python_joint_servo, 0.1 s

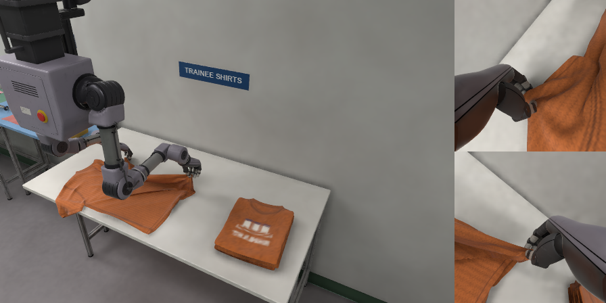R joints -13 5 106 3 -56 2, 411 -295 918, 0 0 -100, 100 0 0, 0, tips 14 45 121, 21 58 125, 5 59 125, -11 53 122, -30 54 109. L joints 3 -2 76 19 -46 -36, 465 202 813, 0 0 -100, -90 44 0, 13, tips 16 -39 120, 22 -63 123, 5 -70 124, -13 -70 122, -33 -71 109. Torso joints 643. Base. Camera -691 -1053 1900, 76 38 -53, 46 -89 2
right.servo_j([-0.218, 0.081, 1.848, 0.059, -0.983, 0.030])
right.gripper.move(0.000)
right.move_thumb(0.014, 0.045, 0.121)
right.move_index(0.021, 0.058, 0.125)
right.move_middle(0.005, 0.059, 0.125)
right.move_ring(-0.011, 0.053, 0.122)
right.move_little(-0.030, 0.054, 0.109)
left.servo_j([0.045, -0.042, 1.320, 0.332, -0.801, -0.635])
left.gripper.move(0.013)
left.move_thumb(0.016, -0.039, 0.120)
left.move_index(0.022, -0.063, 0.123)
left.move_middle(0.005, -0.070, 0.124)
left.move_ring(-0.013, -0.070, 0.122)
left.move_little(-0.033, -0.071, 0.109)
torso.move(0.643)
base.move(0.000, 0.000, 0.000)

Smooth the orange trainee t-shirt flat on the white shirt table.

right.move_thumb(0.019, 0.067, 0.111)
right.move_index(0.020, 0.043, 0.119)
right.move_middle(0.005, 0.050, 0.122)
right.move_ring(-0.012, 0.054, 0.122)
left.servo_j([0.046, -0.042, 1.311, 0.337, -0.793, -0.639])
left.gripper.move(0.012)
left.move_thumb(0.015, -0.036, 0.122)
left.move_index(0.022, -0.062, 0.124)
left.move_middle(0.005, -0.066, 0.124)
left.move_ring(-0.012, -0.065, 0.122)
left.move_little(-0.032, -0.065, 0.109)
